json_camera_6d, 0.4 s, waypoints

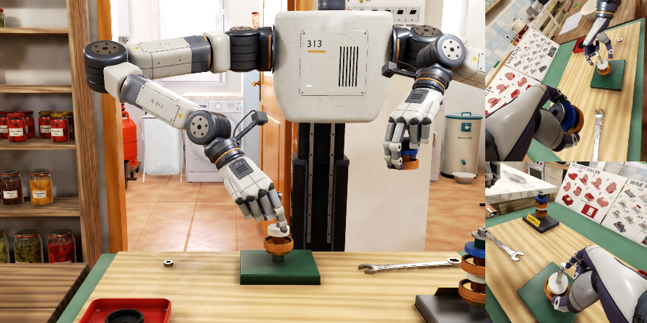R 60 113 972, 39 86 33, 36 18 -91, 39, tips 15 10 124, 15 84 126, 6 43 73, -10 39 64, -21 38 57. L 311 -5 974, 0 98 20, 69 -14 71, 51, tips 15 -13 124, 24 -79 126, 6 -79 126, -10 -43 56, -22 -42 51. Base. Camera 423, 0 -98 -20
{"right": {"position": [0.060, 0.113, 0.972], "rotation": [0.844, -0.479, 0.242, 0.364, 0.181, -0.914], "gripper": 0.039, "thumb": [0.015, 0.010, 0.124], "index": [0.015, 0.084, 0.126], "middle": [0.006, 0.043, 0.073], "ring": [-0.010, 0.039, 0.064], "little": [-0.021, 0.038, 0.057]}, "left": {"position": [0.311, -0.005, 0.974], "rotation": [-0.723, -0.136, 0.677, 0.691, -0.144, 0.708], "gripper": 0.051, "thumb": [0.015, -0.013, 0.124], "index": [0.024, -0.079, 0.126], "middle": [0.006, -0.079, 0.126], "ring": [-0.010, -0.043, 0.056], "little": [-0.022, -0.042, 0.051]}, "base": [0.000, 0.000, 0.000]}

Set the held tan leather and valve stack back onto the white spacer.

{"right": {"position": [-0.059, 0.061, 0.970], "rotation": [0.853, -0.302, 0.426, 0.485, 0.157, -0.860], "gripper": 0.039, "thumb": [0.015, 0.010, 0.124], "index": [0.015, 0.084, 0.126], "middle": [0.006, 0.043, 0.074], "ring": [-0.010, 0.040, 0.065], "little": [-0.021, 0.038, 0.059]}, "left": {"position": [0.255, 0.000, 0.970], "rotation": [-0.723, -0.136, 0.678, 0.691, -0.144, 0.708], "gripper": 0.036, "thumb": [0.016, -0.031, 0.122], "index": [0.022, -0.069, 0.125], "middle": [0.006, -0.070, 0.124], "ring": [-0.010, -0.043, 0.056], "little": [-0.022, -0.042, 0.051]}, "base": [0.000, 0.000, 0.000]}
